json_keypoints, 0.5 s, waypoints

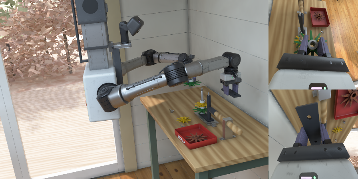R 678 -233 234, 0 0 -100, -98 -18 0, 39. L 537 58 227, 0 -88 -47, -100 0 1, 30. Base. Camera 113 -1828 868, 4 94 -33, 99 -7 -10
{"right": {"points": [678.3, -233.7, 354.2, 707.2, -228.1, 234.1, 649.1, -238.6, 234.2]}, "left": {"points": [536.8, 164.2, 284.0, 511.3, 58.4, 227.6, 561.7, 58.4, 227.3]}, "base": [0.0, 0.0, 0.000]}

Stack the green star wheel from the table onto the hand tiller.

{"right": {"points": [677.9, -233.8, 354.0, 702.0, -229.0, 234.0, 653.6, -237.7, 234.0]}, "left": {"points": [585.4, 105.6, 293.0, 575.8, -0.3, 236.6, 595.8, -0.2, 236.5]}, "base": [0.1, 0.0, 0.000]}
